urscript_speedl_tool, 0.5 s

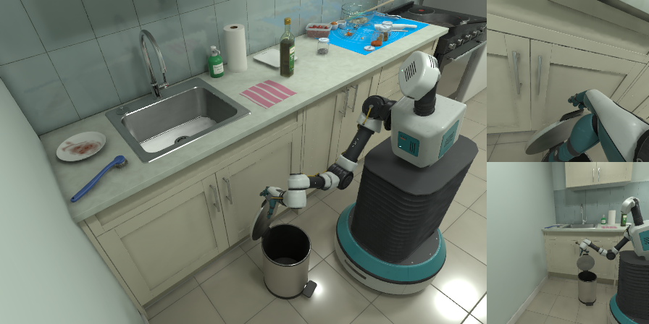R 13 1075 923, -43 90 6, -18 -16 97, 96, tips 15 -12 123, 21 106 124, 4 106 125, -13 107 122, -28 104 102. Camera 1709, -5 66 75, 100 8 0

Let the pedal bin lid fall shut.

speedl(in_tool([-0.045, -0.029, 0.033, 0.13, -0.06, 0.02]), a=5)
rq_move(0)
set_thumb([0.000, 0.000, 0.000])
set_index([0.000, 0.000, 0.000])
set_middle([0.000, 0.000, 0.000])
set_ring([0.000, 0.000, 0.000])
set_little([0.002, -0.004, 0.002])
